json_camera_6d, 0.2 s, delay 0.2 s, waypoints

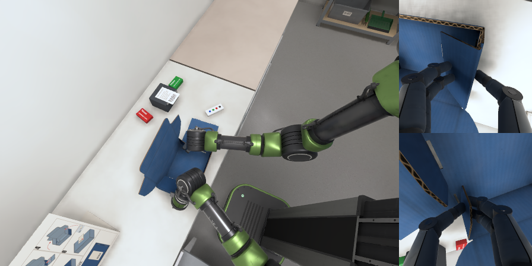R -57 65 920, -36 39 85, -51 68 -53, 0, tips 0 -7 144, 12 8 146, -12 7 146. L -88 260 808, -17 16 97, -34 92 -21, 34, tips 0 23 146, 12 -32 147, -12 -26 147. Base. Camera 903, -4 -42 -91
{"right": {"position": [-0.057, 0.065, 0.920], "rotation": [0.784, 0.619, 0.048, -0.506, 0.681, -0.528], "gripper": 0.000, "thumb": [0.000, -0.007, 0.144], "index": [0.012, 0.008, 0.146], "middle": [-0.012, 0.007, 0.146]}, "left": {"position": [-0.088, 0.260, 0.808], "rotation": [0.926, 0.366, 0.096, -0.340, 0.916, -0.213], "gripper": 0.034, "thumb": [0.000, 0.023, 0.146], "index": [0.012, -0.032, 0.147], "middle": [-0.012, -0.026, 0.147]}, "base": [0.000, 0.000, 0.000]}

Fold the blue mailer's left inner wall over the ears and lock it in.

{"right": {"position": [-0.057, 0.067, 0.922], "rotation": [0.791, 0.611, 0.042, -0.504, 0.688, -0.522], "gripper": 0.000, "thumb": [0.000, 0.008, 0.137], "index": [0.012, -0.013, 0.134], "middle": [-0.012, -0.008, 0.138]}, "left": {"position": [-0.092, 0.264, 0.801], "rotation": [0.948, 0.297, 0.120, -0.302, 0.953, 0.028], "gripper": 0.012, "thumb": [0.000, 0.014, 0.143], "index": [0.012, -0.020, 0.146], "middle": [-0.012, -0.015, 0.145]}, "base": [0.000, 0.000, 0.001]}
